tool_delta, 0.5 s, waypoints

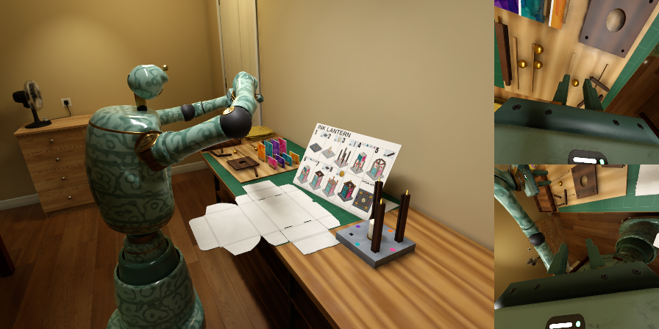R -84 312 1289, -32 71 63, 30 71 -64, 34. L -65 517 1683, 1 100 1, -87 1 -49, 26. Base. Camera 660, -2 39 92, 100 6 0

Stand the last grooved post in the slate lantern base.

R500500500 L500500500 B543521490
